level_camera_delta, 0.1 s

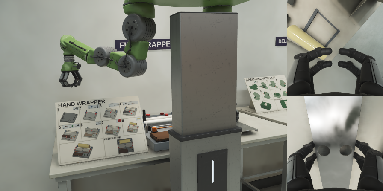R 531 428 1517, 0 100 0, -97 0 -26, 100, tips 19 -59 148, 18 57 147, -18 57 148, -18 -59 147. L -423 150 1368, 0 100 0, -60 0 -80, 14, tips 18 15 131, 18 -15 131, -18 -15 130, -18 15 131. Base. Camera 462, -1 15 99, 100 4 0

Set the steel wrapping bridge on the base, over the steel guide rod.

R499483500500500500485t500528500i500456495m500456496r500546495 L499500500t500500500i500500500m500500500r500500500 B500500500
